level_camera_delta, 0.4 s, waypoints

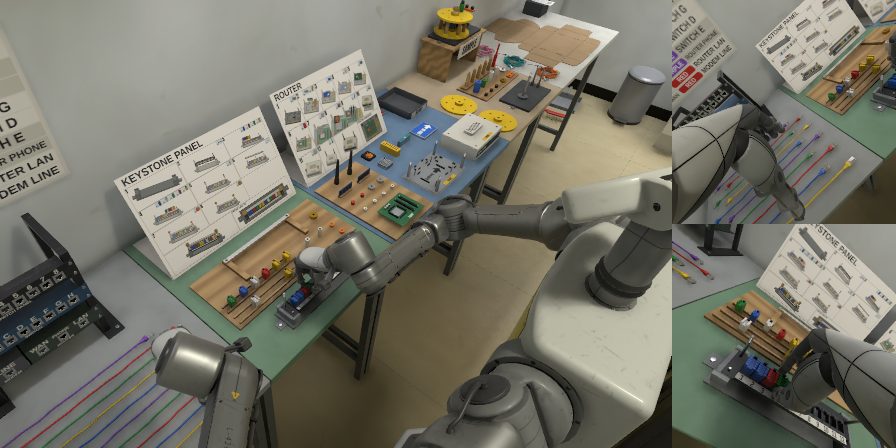R -26 939 713, -1 100 0, -76 -1 64, 6, tips 16 35 133, 21 65 136, 7 48 68, -11 47 60. L -234 803 407, 0 100 0, 62 0 -78, 104, tips 9 10 133, 25 -112 135, 6 -113 135, -11 -113 131. Base. Camera 995, 3 71 71, 100 -5 0

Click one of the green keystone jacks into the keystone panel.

R499500501500500499502t500498500i497501500m500499500r500499500 L498501501500500500500t500500500i500500500m500500500 B500500500
